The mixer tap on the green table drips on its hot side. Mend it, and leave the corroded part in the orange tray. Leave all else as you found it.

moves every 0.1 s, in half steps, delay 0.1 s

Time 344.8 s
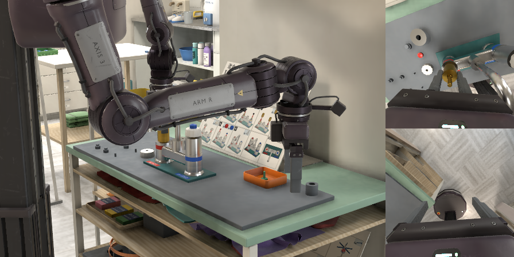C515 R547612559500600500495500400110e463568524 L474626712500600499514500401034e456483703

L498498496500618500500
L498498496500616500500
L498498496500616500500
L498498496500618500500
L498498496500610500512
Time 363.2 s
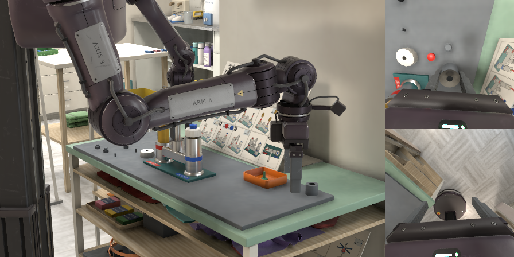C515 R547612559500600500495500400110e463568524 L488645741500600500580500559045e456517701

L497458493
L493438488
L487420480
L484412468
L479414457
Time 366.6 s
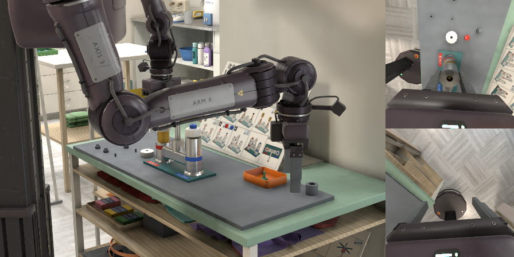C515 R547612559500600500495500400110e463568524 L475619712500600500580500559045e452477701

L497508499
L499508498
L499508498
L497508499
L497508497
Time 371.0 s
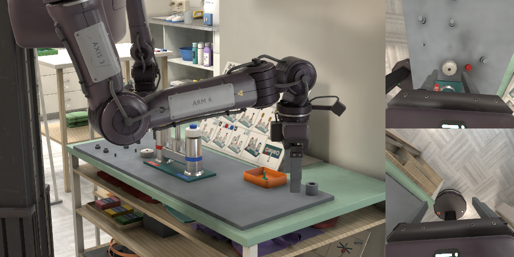C515 R547612559500600500495500400110e463568524 L461639731500600500581500559058e452498704

L498534496
L498542495
L498540496
L498530496
L499516498
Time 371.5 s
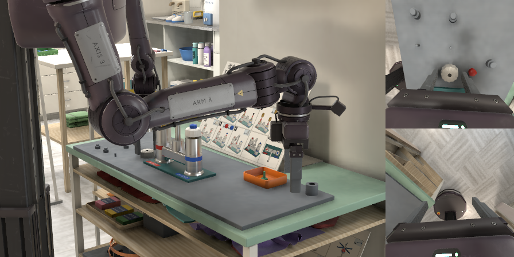C515 R547612559500600500495500400110e463568524 L461649730500600500581500559058e452506703

L497506499
hold
hold
L499496498500500500474
hold
L499498498
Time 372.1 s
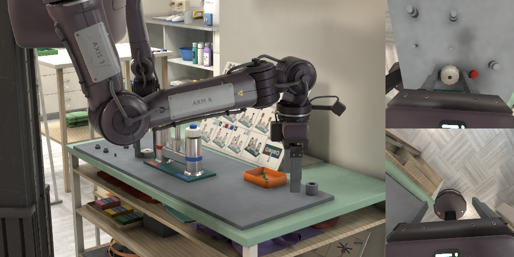C515 R547612559500600500495500400110e463568524 L461650730500600500581500559058e452509703

hold
hold
hold
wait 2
L497490499
L497478499
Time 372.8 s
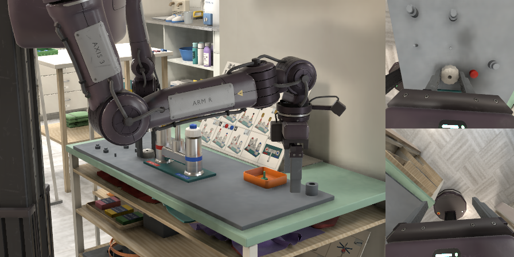C515 R547612559500600500495500400110e463568524 L461650730500600500581500559044e452509703

L499454498
L501428493
L506406489
L510396483
L518396472
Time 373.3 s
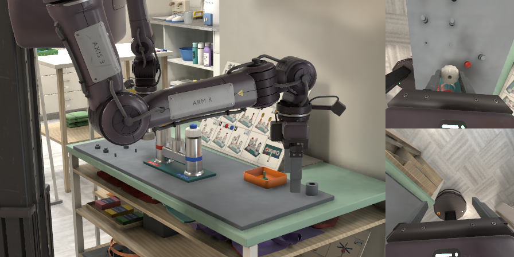C515 R547612559500600500495500400110e463568524 L462632729500600500581500559044e453493704

L526404460e495410483
L533420451e487426481
L539438446e493446484
L538466446
L531492456
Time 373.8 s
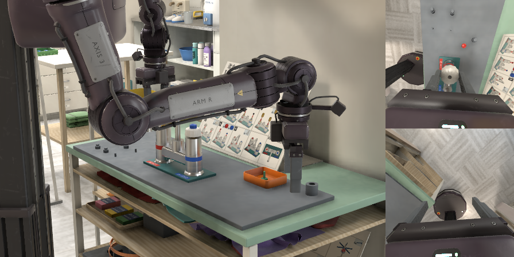C515 R547612558500600500495500400110e463568524 L471611717500600500581500559044e451470699

L520508471
L507514486
L500510496
hold
hold
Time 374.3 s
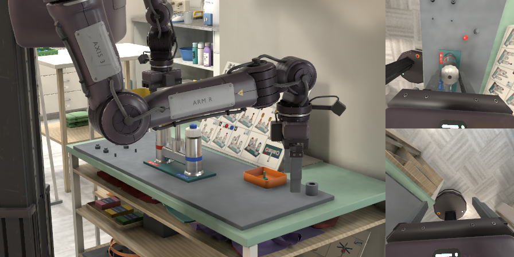C515 R547612559500600500495500400110e463568524 L475613712500600500581500559044e452471700

hold
hold
L497500499
L497504499
L497508497
L497508497
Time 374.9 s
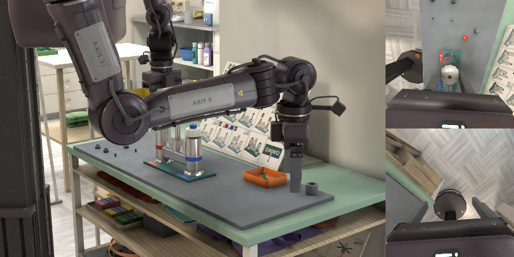C515 R547612559500600500495500400110e463568524 L475614712500600500581500559044e452472700

L499508498
L499510498
L497510499
L497508499
L499508498
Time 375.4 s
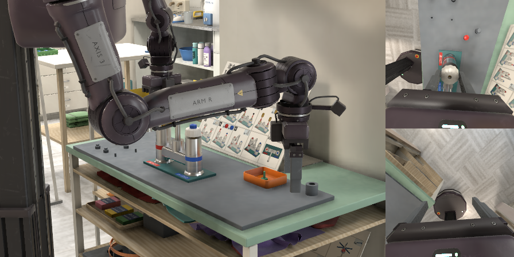C515 R547612559500600500495500400110e463568524 L475617712500600500581500559044e452475701

L499510498
L497510499
L497508499
L499508498
hold
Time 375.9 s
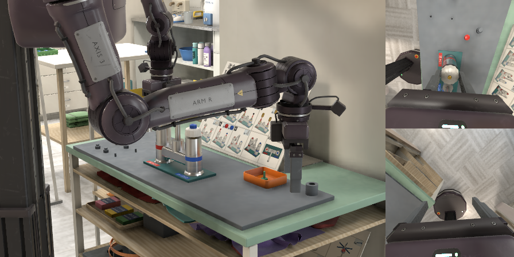C515 R547612559500600500495500400110e463568524 L475620712500600500581500559044e452477702

L497500499
hold
hold
L497500499500500500514
hold
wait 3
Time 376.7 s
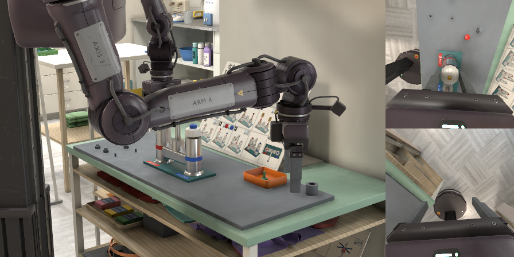C515 R547612559500600500495500400110e463568524 L475620712500600500581500559054e452478702

hold
L498482496
L498454496
L497448512
L493470543
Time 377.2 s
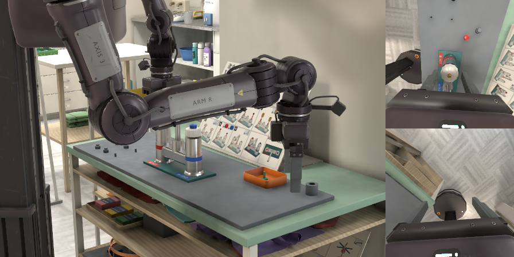C515 R547612559500600500495500400110e463568524 L475616712500600500581500559058e452474701

L490502568500498500474
L491530583
L491550583
L489564575
L492574556
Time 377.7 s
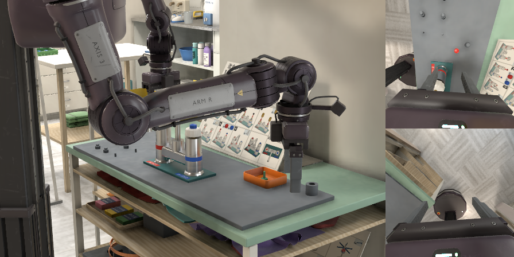C515 R547612559500600500495500400110e463568524 L473619730500600499580501559058e453480702

L495578537
L494568520
L496548506
L498526501
L499508498
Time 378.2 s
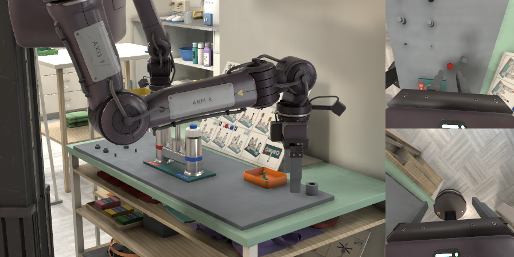C515 R547612559500600500495500400110e463568524 L472638740500600499580501559032e453502704

hold
hold
hold
L497516499
L497534499
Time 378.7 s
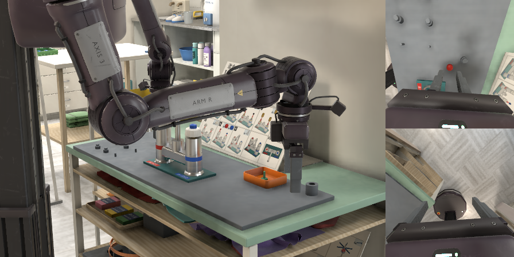C515 R547612559500600500495500400110e463568524 L472639740500600500580500559032e453503704

L498542496
L499540498
L497530499
L497516497
L498504496
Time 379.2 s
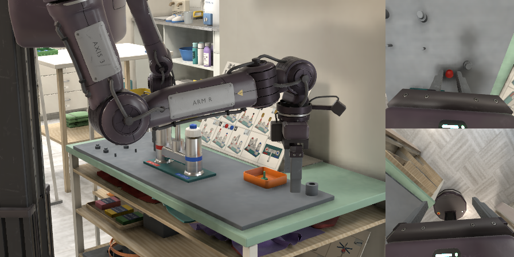C515 R547612559500600500495500400110e463568524 L472650741500600500580500559032e454515701

hold
hold
L497498499502500499477
hold
hold
hold
